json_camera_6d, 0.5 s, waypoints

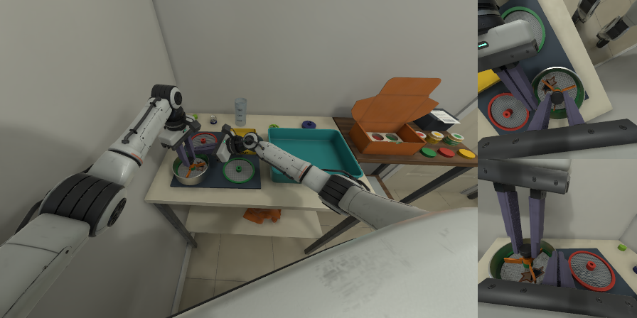R -177 -37 685, -88 9 47, 27 -73 63, 3. L -194 3 628, 0 66 75, -39 69 -61, 30. Camera 554, 0 -66 -75
{"right": {"position": [-0.177, -0.037, 0.685], "rotation": [-0.395, -0.681, -0.616, 0.267, -0.727, 0.632], "gripper": 0.003}, "left": {"position": [-0.194, 0.003, 0.628], "rotation": [0.922, 0.289, -0.259, -0.388, 0.692, -0.609], "gripper": 0.030}}

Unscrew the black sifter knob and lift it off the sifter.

{"right": {"position": [-0.176, -0.037, 0.685], "rotation": [-0.395, -0.686, -0.612, 0.269, -0.723, 0.637], "gripper": 0.000}, "left": {"position": [-0.194, 0.004, 0.627], "rotation": [0.796, -0.458, 0.395, 0.605, 0.597, -0.528], "gripper": 0.000}}
